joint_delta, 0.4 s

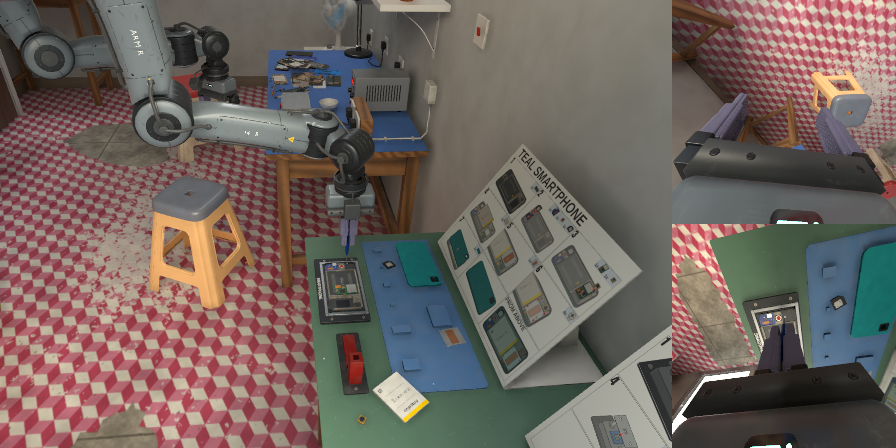R joints 4 -7 41 83 45 -78 55, 309 -473 91, 0 0 -100, 64 -76 0, 7. L joints 12 -6 -25 79 -1 -92 27, 462 38 171, 0 0 -100, 0 100 0, 94. Torso joints 699. Base. Camera -414 -901 721, 69 44 -58, 55 -83 3

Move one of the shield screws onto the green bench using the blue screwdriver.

R481515465530530463501493 B500500500
